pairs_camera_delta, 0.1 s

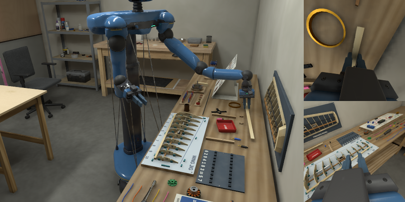R -50 12 1359, 62 58 -53, -76 27 -59, 23. L 654 39 1706, 14 92 36, 95 -3 -30, 17. Base. Camera 752, -2 -92 -40

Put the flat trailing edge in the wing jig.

R: position x=+0 y=+0 z=+0 | L: position x=-6 y=-28 z=-13 rotation rx=+0.0 ry=+0.0 rz=+0.1 grip=-17 | base forward=+0 left=+0 turn_left=+0.0
